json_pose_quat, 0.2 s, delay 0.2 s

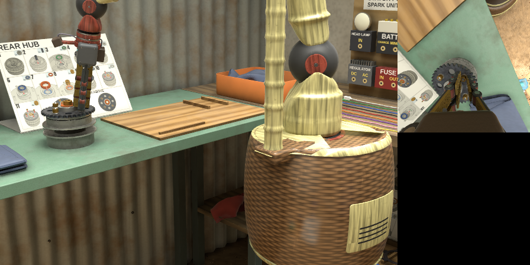R 460 472 966, 21 9 -97, -91 39 -16, 14. Base. Camera -975 1071 1306, 79 -55 -27, -57 -82 -1
{"arm": {"position": [0.460, 0.472, 0.966], "rotation": [0.112, -0.553, 0.826, -0.023], "gripper": 0.014}, "base": [0.000, 0.000, 0.000]}

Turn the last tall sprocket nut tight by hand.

{"arm": {"position": [0.461, 0.472, 0.966], "rotation": [0.114, -0.554, 0.825, -0.025], "gripper": 0.029}}
